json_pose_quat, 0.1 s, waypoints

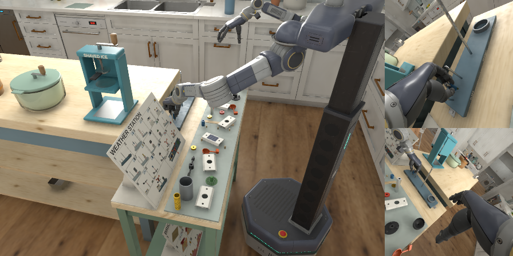R 584 -115 1118, 10 14 -99, 57 80 17, 96, tips 15 -12 123, 21 106 124, 4 106 125, -13 107 122, -28 104 102. L 570 353 866, 6 0 -100, -98 20 -6, 6, tips 15 -36 124, 23 -57 125, 6 -57 125, -10 -43 56, -22 -42 51. Base. Camera -356 1167 1705, 56 -57 -61, -73 -69 -2
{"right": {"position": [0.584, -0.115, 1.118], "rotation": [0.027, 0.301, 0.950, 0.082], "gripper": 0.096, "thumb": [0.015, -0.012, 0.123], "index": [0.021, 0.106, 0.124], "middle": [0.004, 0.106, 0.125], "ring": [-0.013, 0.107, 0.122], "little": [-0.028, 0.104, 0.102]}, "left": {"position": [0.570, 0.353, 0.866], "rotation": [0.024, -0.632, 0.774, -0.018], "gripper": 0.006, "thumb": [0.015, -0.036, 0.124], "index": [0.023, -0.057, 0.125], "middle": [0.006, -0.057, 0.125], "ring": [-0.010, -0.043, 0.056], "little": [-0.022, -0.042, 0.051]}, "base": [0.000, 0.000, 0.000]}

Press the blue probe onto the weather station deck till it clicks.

{"left": {"position": [0.569, 0.353, 0.865], "rotation": [0.027, -0.632, 0.775, -0.016], "gripper": 0.000, "thumb": [0.018, -0.051, 0.119], "index": [0.021, -0.047, 0.121], "middle": [0.005, -0.052, 0.122], "little": [-0.021, -0.041, 0.051]}}
